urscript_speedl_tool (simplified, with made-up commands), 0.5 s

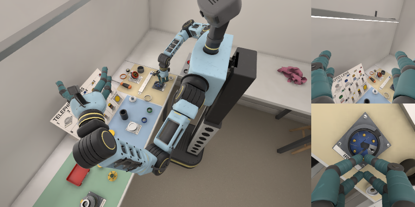R 55 896 819, 0 100 0, -43 0 90, 1, tips 18 -8 131, 19 9 131, -19 7 130, -19 -6 130. L -211 334 303, -37 7 93, 93 -6 37, 112, tips 19 66 131, 19 -66 131, -19 -66 131, -19 66 131. Base. Camera 937, 0 83 56, 100 0 0

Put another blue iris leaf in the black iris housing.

right: speedl(in_tool([0.004, 0.001, 0.011, -0.01, -0.02, -0.04]), a=5)
right: rq_move(255)
right: set_thumb([0.000, 0.000, 0.000])
right: set_index([0.000, 0.000, 0.000])
right: set_middle([0.000, 0.000, 0.000])
right: set_ring([0.000, 0.000, 0.000])
left: speedl(in_tool([0.000, 0.000, 0.000, 0.00, 0.00, 0.00]), a=5)
left: rq_move(0)
left: set_thumb([0.000, 0.000, 0.000])
left: set_index([0.000, 0.000, 0.000])
left: set_middle([0.000, 0.000, 0.000])
left: set_ring([0.000, 0.000, 0.000])
set_base([0.000, 0.000, 0.000])
